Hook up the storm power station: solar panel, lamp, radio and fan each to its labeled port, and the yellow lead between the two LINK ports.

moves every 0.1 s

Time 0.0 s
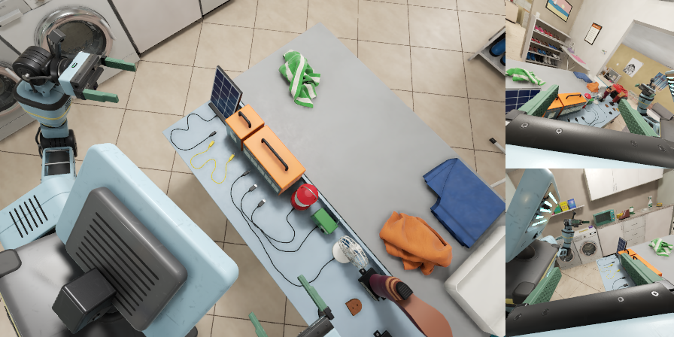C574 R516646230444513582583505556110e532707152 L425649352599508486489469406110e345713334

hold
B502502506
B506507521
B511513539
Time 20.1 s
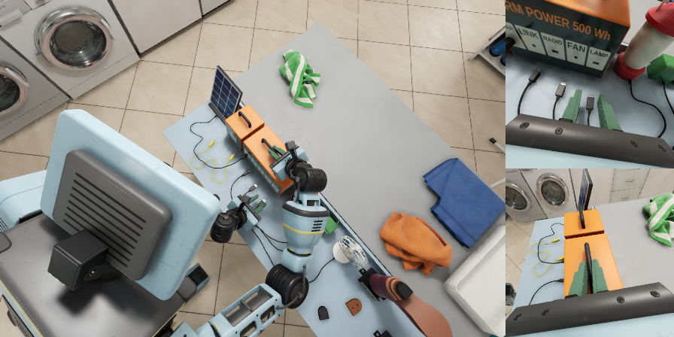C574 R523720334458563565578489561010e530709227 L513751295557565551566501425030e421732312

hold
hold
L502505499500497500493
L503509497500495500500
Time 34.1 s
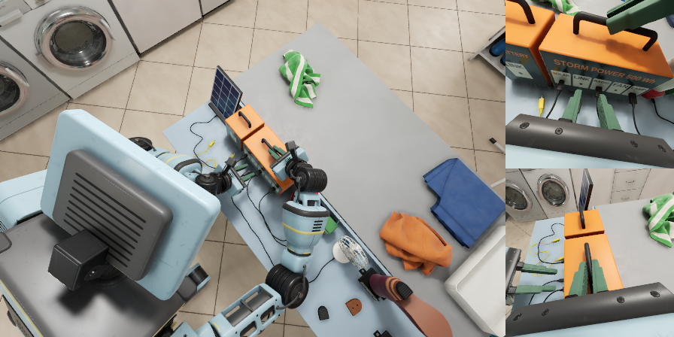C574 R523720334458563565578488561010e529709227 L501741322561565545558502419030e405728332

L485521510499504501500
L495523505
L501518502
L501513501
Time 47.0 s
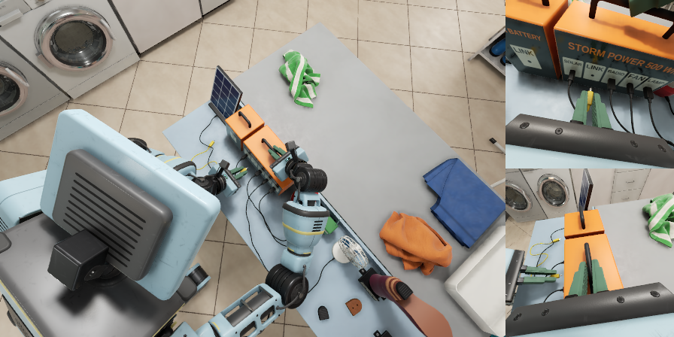C574 R523720334458563565578488561010e529709227 L497747323560562550562502422010e399731333

hold
hold
L504500503499500500500
L506499506
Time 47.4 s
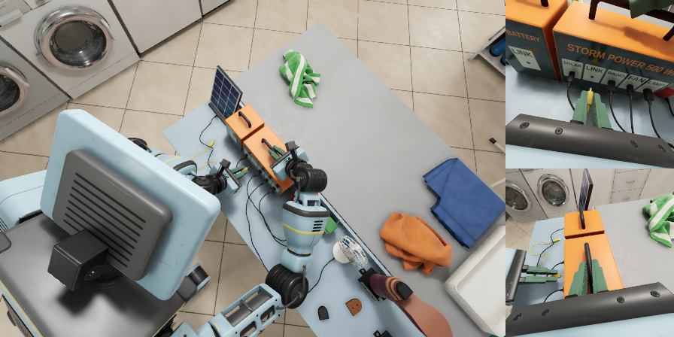C574 R523720334458563565578488561010e529709227 L498746324561563549562501422010e399731333

L508499508499500501500
L509500508
L509501507
L508501506
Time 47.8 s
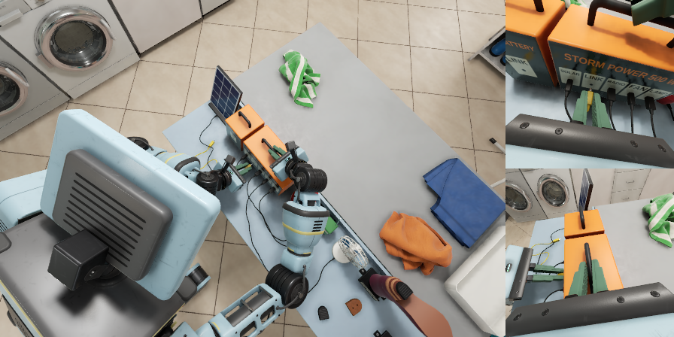C574 R523720334458563565578488561010e529709227 L501746327560563549562501422010e401729333

L506501505
L505501504
L505501504
L505500504
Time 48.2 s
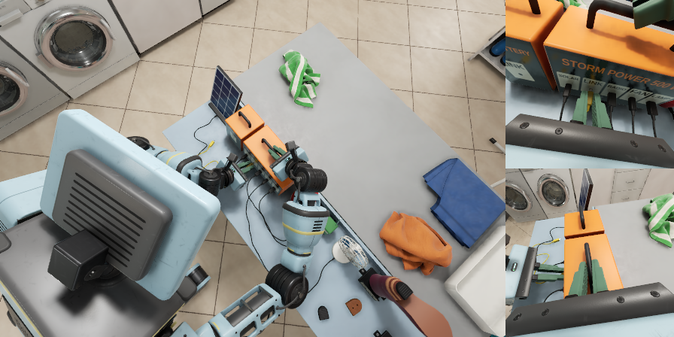C574 R523720334458563565578488561010e529709227 L503747328560564549562502422010e402729333

L506500505
L507499505
L507499505
L507500506
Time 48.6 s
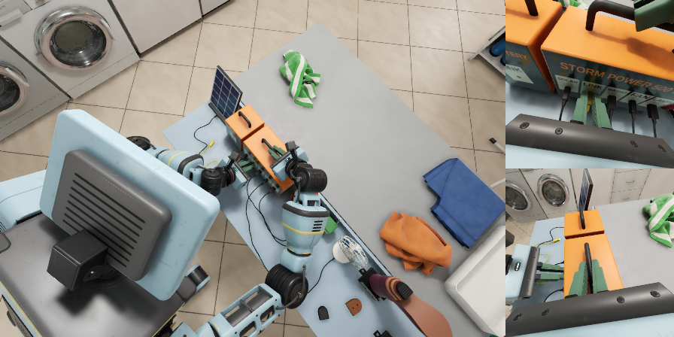C574 R523720334458563565578488561010e529709227 L504746329559565548562502422010e403728333

L509500507
L510500509
hold
L511500509
hold
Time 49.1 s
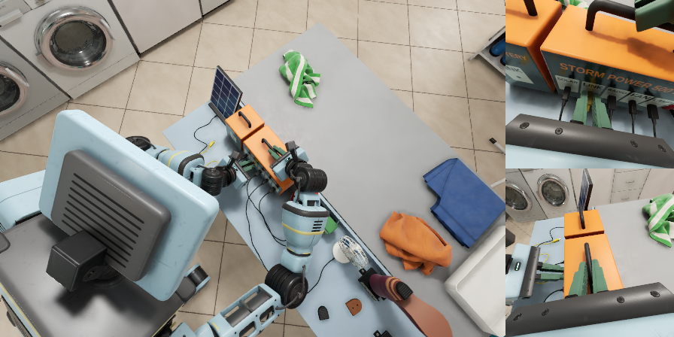C574 R523720334458563566578488561010e529709228 L504746329558566548562502422010e404727333

hold
L505500504
L500500500
L499500499
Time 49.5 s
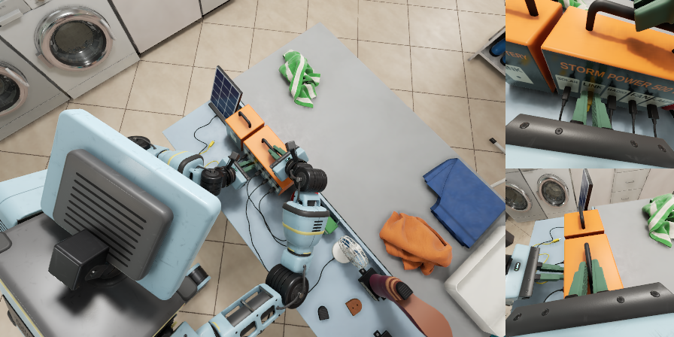C574 R523720334458563566578488561010e530709227 L504747329560564549562502422010e403728333

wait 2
R501506500499500500500 L501500500
R500501500500500500500 L501501501
R500500500
R500500500500500500526 L501501501500500500520
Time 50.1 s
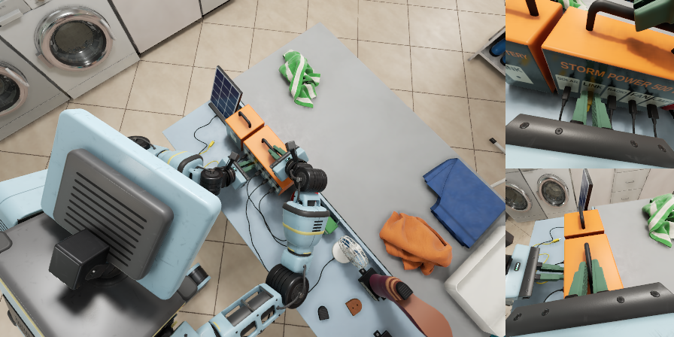C574 R523720334458563565578488561010e530709227 L504747329560564549562501422010e403728333

hold
hold
hold
hold
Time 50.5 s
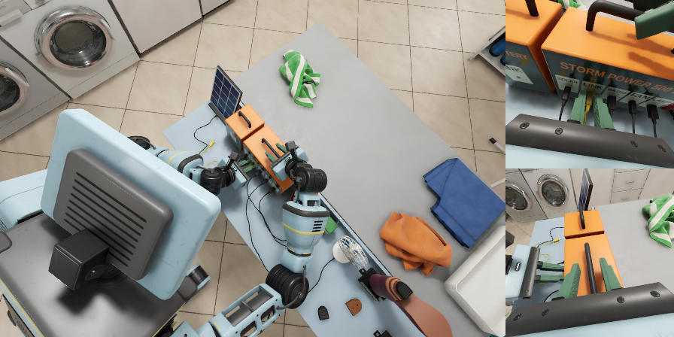C574 R523720334458563566578488561036e530709227 L504747329560564549562501422023e403728333

hold
hold
hold
R500499500500500500508 L499499499
R501493499 L495492498
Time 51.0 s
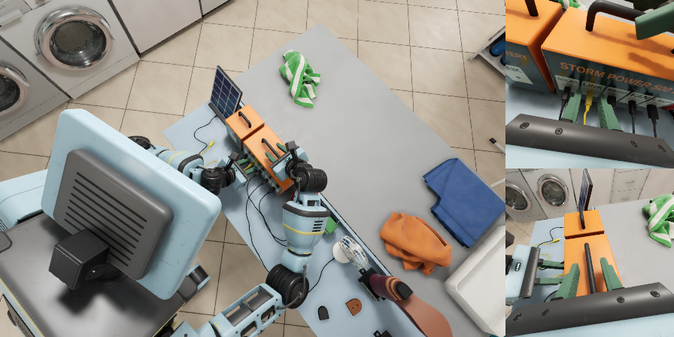C574 R523719334458563565578488561039e530709227 L504746329560564549562501422030e403728333

R501485498 L489484498500499500514
R498478502 L480481504499498500500
R492476508 L470483512499496501500
R483482519 L461491522499493502500
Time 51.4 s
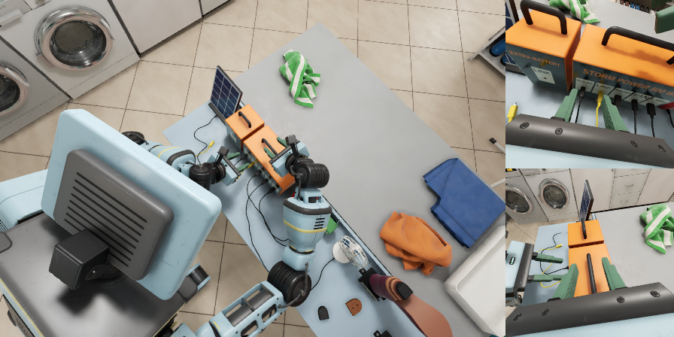C574 R521710336458563566578488561044e530705229 L494739332557564551566501425044e398727337

R477492528499500500500 L457499529499492502500e465502511
R474497533 L456503532499492501500e460501511
R474498534 L456503532499491501500e459497511
R474499533499500500500 L457506532498491502500e459495509
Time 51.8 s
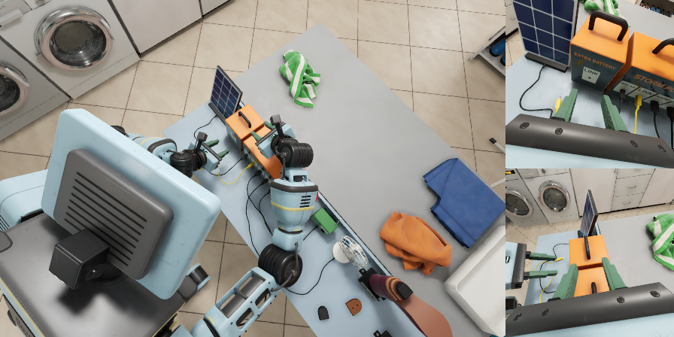C574 R510708351458563565578489562044e524701242 L475740345549567556575501434044e382726342

R475499532 L459512530498491502500
R479500526 L471518522499494501500
R484500520 L485522513
R490499513 L495519506
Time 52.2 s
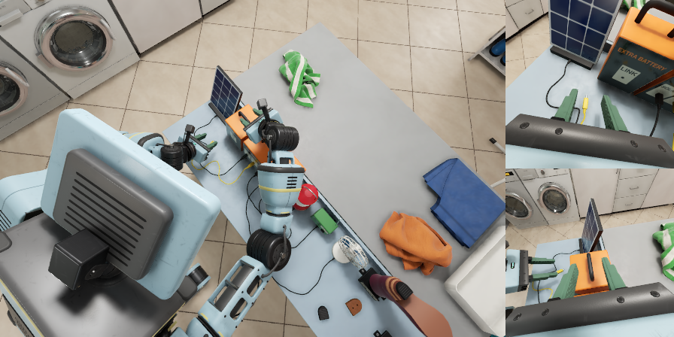C574 R501708361457564564578490562044e516695252 L464748354544568558579501439044e368725343

R494500509 L499514503
R497500505 L500509501
R498500503 L500505500
L501502500
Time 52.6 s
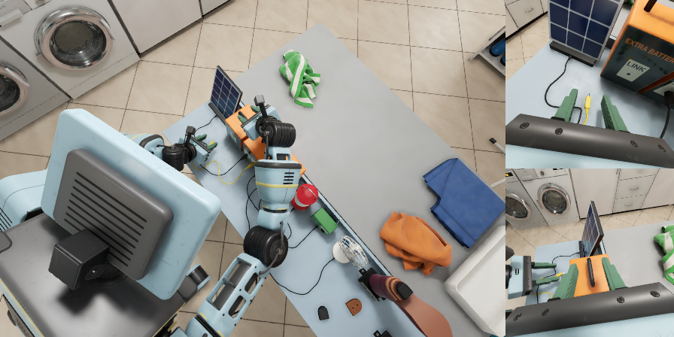C574 R500708363458564564578490562044e513694254 L464751354544568558579501439044e366726342

hold
hold
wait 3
L499499499
hold
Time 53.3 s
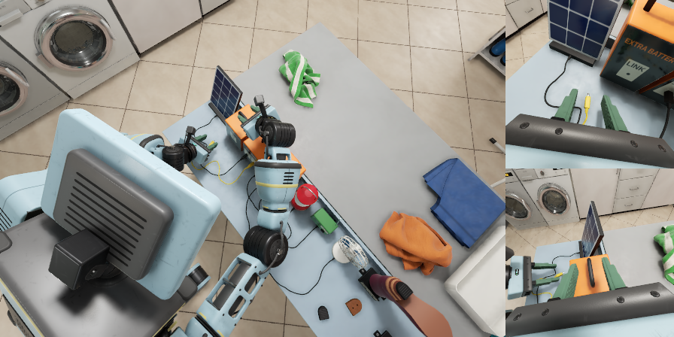C574 R500708363458564564578490562044e513694254 L464751354544568558579501439044e366726342

hold
hold
L500504500500498501476
L500508499500496501500
L500511498500496500500
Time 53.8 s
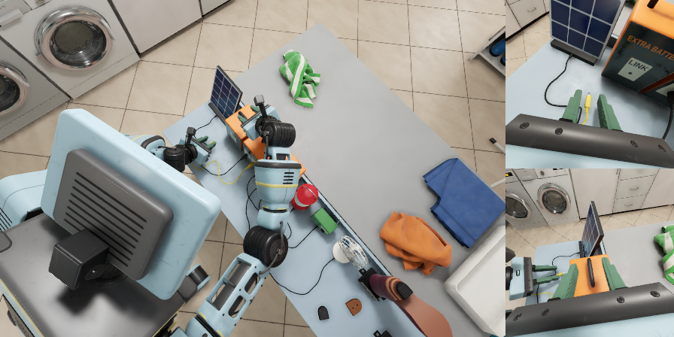C574 R500708363458564564578490562044e513694254 L464752354542568560581502441023e367727341

L500513499500497500500
L500512500
L500509499
L500505500
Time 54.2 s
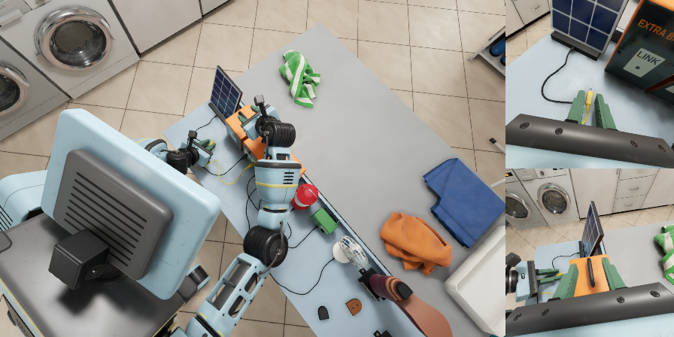C574 R500708363458564564578490562044e513694254 L464757354540568561582502443020e368729340

L500503500
hold
hold
L500500500500500500480
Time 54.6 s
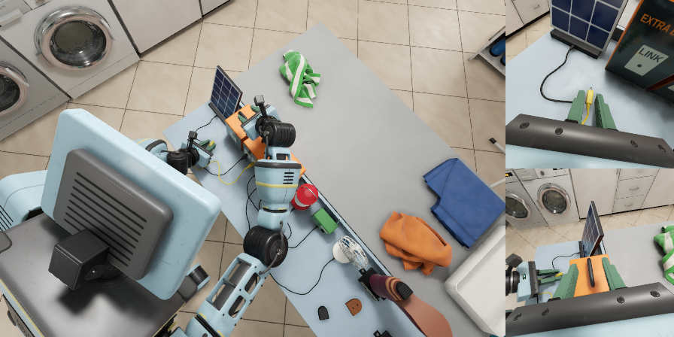C574 R500708363458564564578490562044e513694254 L464758354541568561582502443020e367730339

hold
hold
hold
hold
hold
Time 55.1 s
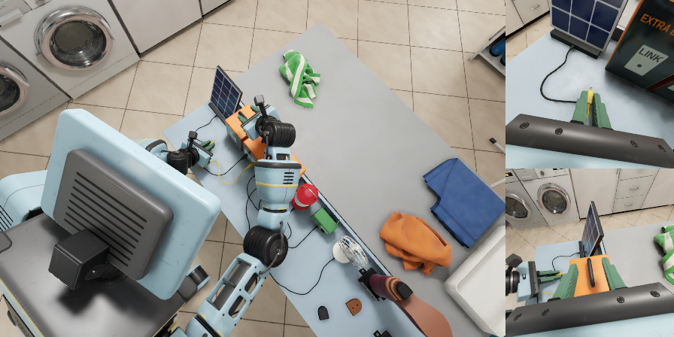C574 R500708363458564564578490562044e513694254 L464758354541568561582502443010e367730339

R498510503500500500494 L501494500
R496521505 L502488500
R495525505500499499500 L506484498500502500500
R497521504 L510482496500505500500
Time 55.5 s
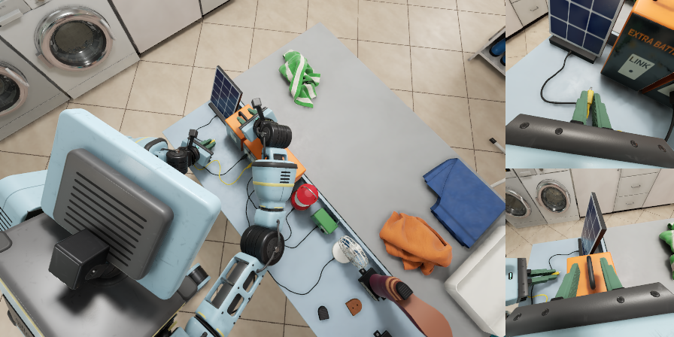C574 R498716365458564564577489562038e511696255 L466753353542568560581502442010e369729340

R498515503500500500500 L513484495500509500500
R499509502500500500462 L515489495500513499500
R499505501 L518492494501515499500
L519493493501515500500
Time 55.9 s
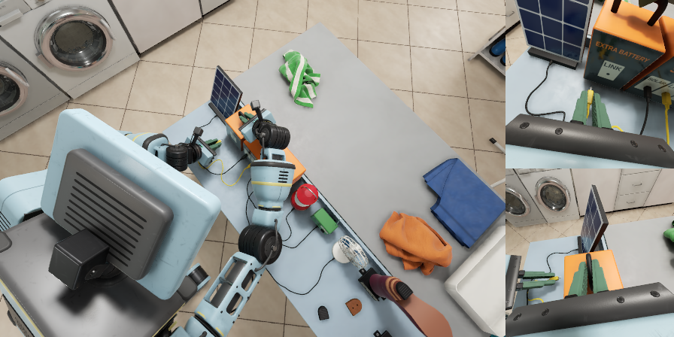C574 R498720366457564564577489563011e510698256 L471748351551568553571502429010e371725343

L517494494500512500500
R500500500500500500500 L514496497500509499500
L512498500500506499500
R500501500 L510499503500503500500
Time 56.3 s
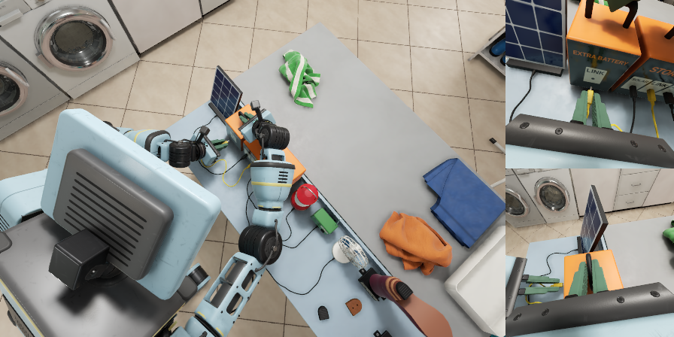C574 R498720366458564564578489562010e510698255 L479746350559567545559502420010e373723345

R500503500 L508499503
R500506500 L505500502
R500509500 L503500502
R500512500
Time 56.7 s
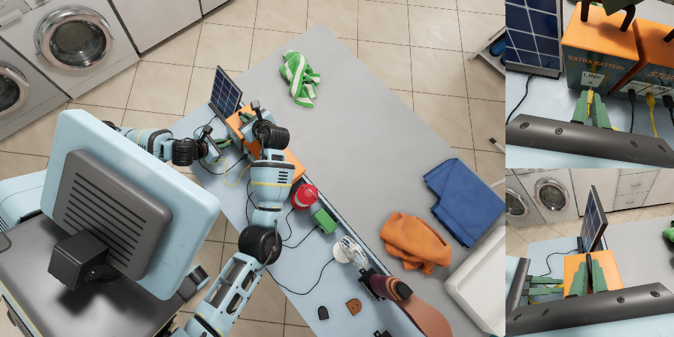C574 R498720366458564564578489562010e510698255 L480746350559568544559502419010e375723345

hold
hold
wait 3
L500502502
hold
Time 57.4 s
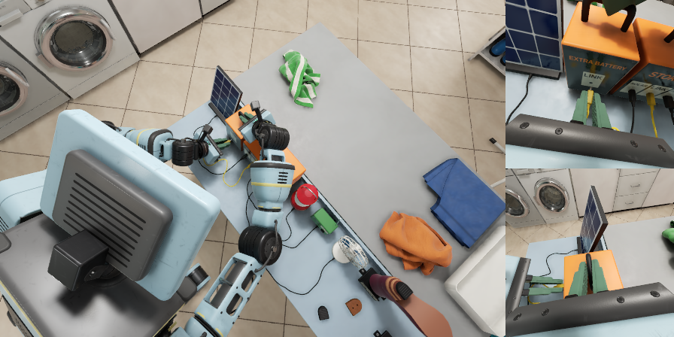C574 R498720366458564565578489562010e510698255 L480747351559568545559502419010e375723345

hold
hold
L501501502500498499500
L502501504501496499500
L503501504
